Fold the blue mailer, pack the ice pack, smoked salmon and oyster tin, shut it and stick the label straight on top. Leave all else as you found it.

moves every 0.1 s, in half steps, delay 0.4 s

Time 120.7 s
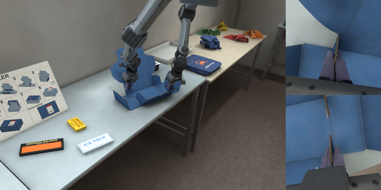C530 R554693606482596522578500562006e580581660 L487691593484597519578500563007e497579514

R497516508481500484500 L507502495513502509500
R499512506493500491500 L509506493522500518500
L511508489530500523500
L511508487528502521500
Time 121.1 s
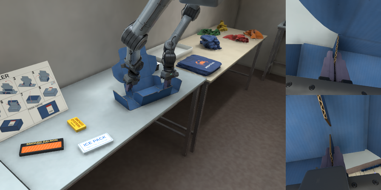C530 R552696608505600493578500562006e586579663 L488691592478594527578500562007e497580509

L509506491522502518500
R502508502502502500500 L507504495517502514500
L506504497513502509500
L504504498511502509500
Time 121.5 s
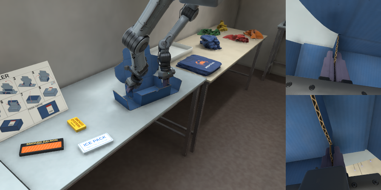C530 R552697609513598484578500562006e583579663 L489692590467585541578500563007e499581505

L504502498509500507500
L504504498509500507500
hold
L504506498
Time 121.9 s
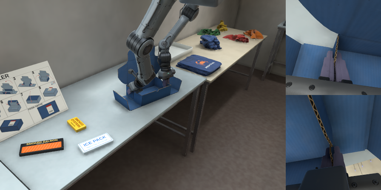C530 R552697609513598484578500562006e584579663 L490693588459575552578500562007e504584504

hold
R502500500500500500500
hold
hold
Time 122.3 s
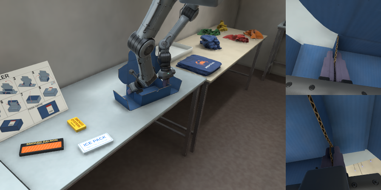C530 R552697609513598484578500562006e584579663 L490693588457573554578500563007e504584504

hold
R502500498500500500540
R502500498500500500540
R502500500500500498540
R502500500498500498540
R502500500498500500540
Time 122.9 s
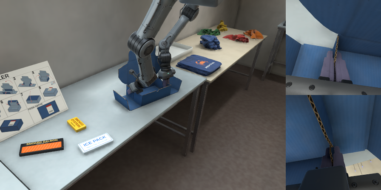C530 R552697609512598484578500562006e584579663 L490693588457573554578500563007e505584504

R502500500500500500533
hold
hold
R502500500500500500512
